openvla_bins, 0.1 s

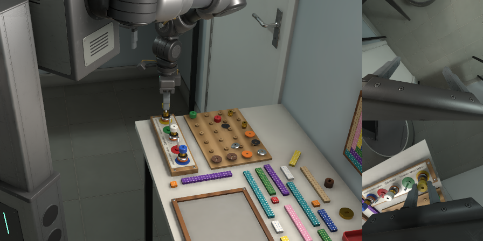R -51 -57 1694, -4 83 56, -6 -56 82, 24. L -231 -302 1904, -4 82 57, -88 -30 37, 110. Camera 1010, 3 -82 -57

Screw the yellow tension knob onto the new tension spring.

128 129 129 128 128 128 0 128 128 128 128 128 128 255
